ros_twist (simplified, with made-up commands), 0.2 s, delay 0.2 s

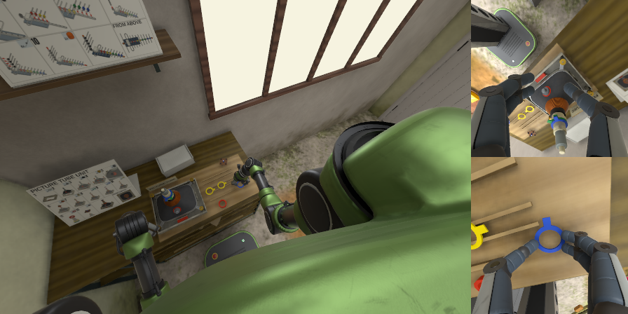R 440 -234 828, 0 0 -100, -18 -98 0, 35, tips 0 -26 145, 12 26 146, -12 26 146. L 349 270 1073, 0 0 -100, 76 65 0, 46, tips 0 31 145, 12 -31 147, -12 -31 146. Base. Camera 94 -30 1820, 47 -23 -85, -43 -90 0

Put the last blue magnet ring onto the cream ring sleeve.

right_twist: {linear: {x: 0.000, y: 0.000, z: 0.000}, angular: {x: 0.00, y: 0.00, z: 0.00}}
right_gripper: {position: 0.045}
right_thumb: {thumb_x: 0.000, thumb_y: -0.007, thumb_z: -0.002}
right_index: {index_x: 0.000, index_y: 0.000, index_z: 0.000}
right_middle: {middle_x: 0.000, middle_y: 0.006, middle_z: -0.003}
left_twist: {linear: {x: 0.000, y: 0.000, z: 0.000}, angular: {x: 0.00, y: 0.00, z: 0.00}}
left_gripper: {position: 0.046}
left_thumb: {thumb_x: 0.000, thumb_y: 0.000, thumb_z: 0.000}
left_index: {index_x: 0.000, index_y: 0.000, index_z: 0.000}
left_middle: {middle_x: 0.000, middle_y: 0.000, middle_z: 0.000}
cmd_vel: {linear: {x: 0.000, y: 0.000}, angular: {z: 0.00}}
